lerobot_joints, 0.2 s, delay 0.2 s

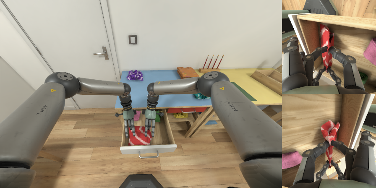R joints 92 13 -123 77 -61 35 -24, 472 -60 764, -43 15 -89, -90 -3 43, 0, tips 0 -6 144, 23 89 140, 0 11 145, -23 89 140. L joints 93 11 -125 77 -59 37 -23, 473 55 764, -44 -15 -89, 90 -4 -44, 0, tips 0 8 145, 23 -86 142, 0 -9 147, -23 -78 145. Torso joints 680. Base. Camera 139 -2 1412, 72 -2 -69, -3 -100 0
{"right_j1.pos": 91.8, "right_j2.pos": 12.6, "right_j3.pos": -122.5, "right_j4.pos": 77.1, "right_j5.pos": -61.3, "right_j6.pos": 35.5, "right_j7.pos": -24.5, "right_grip.pos": 0, "right_thumb_x.pos": 0.0, "right_thumb_y.pos": -6.3, "right_thumb_z.pos": 143.7, "right_index_x.pos": 23.0, "right_index_y.pos": 88.8, "right_index_z.pos": 140.2, "right_middle_x.pos": 0.0, "right_middle_y.pos": 10.8, "right_middle_z.pos": 145.1, "right_ring_x.pos": -23.0, "right_ring_y.pos": 88.9, "right_ring_z.pos": 140.1, "left_j1.pos": 92.9, "left_j2.pos": 11.4, "left_j3.pos": -124.9, "left_j4.pos": 76.9, "left_j5.pos": -58.6, "left_j6.pos": 37.3, "left_j7.pos": -23.2, "left_grip.pos": 0, "left_thumb_x.pos": 0.0, "left_thumb_y.pos": 8.4, "left_thumb_z.pos": 144.6, "left_index_x.pos": 23.0, "left_index_y.pos": -85.9, "left_index_z.pos": 141.9, "left_middle_x.pos": 0.0, "left_middle_y.pos": -9.0, "left_middle_z.pos": 146.5, "left_ring_x.pos": -23.0, "left_ring_y.pos": -78.2, "left_ring_z.pos": 145.1, "t1.pos": 680.3, "forward.pos": 0.0, "left.pos": 0.0, "turn_left.pos": 0.0}

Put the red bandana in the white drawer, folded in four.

{"right_j1.pos": 90.8, "right_j2.pos": 12.5, "right_j3.pos": -122.8, "right_j4.pos": 75.8, "right_j5.pos": -59.1, "right_j6.pos": 31.5, "right_j7.pos": -24.5, "right_grip.pos": 0, "right_thumb_x.pos": 0.0, "right_thumb_y.pos": 21.5, "right_thumb_z.pos": 125.8, "right_index_x.pos": 23.0, "right_index_y.pos": 89.5, "right_index_z.pos": 139.9, "right_middle_x.pos": 0.0, "right_middle_y.pos": -29.3, "right_middle_z.pos": 116.9, "right_ring_x.pos": -23.0, "right_ring_y.pos": 89.3, "right_ring_z.pos": 139.5, "left_j1.pos": 92.0, "left_j2.pos": 10.8, "left_j3.pos": -125.6, "left_j4.pos": 74.9, "left_j5.pos": -56.7, "left_j6.pos": 34.4, "left_j7.pos": -24.1, "left_grip.pos": 0, "left_thumb_x.pos": 0.0, "left_thumb_y.pos": -21.8, "left_thumb_z.pos": 125.2, "left_index_x.pos": 23.0, "left_index_y.pos": -85.6, "left_index_z.pos": 142.1, "left_middle_x.pos": 0.0, "left_middle_y.pos": 34.8, "left_middle_z.pos": 113.0, "left_ring_x.pos": -23.0, "left_ring_y.pos": -77.8, "left_ring_z.pos": 145.2, "t1.pos": 680.3, "forward.pos": 0.1, "left.pos": -0.1, "turn_left.pos": 0.0}
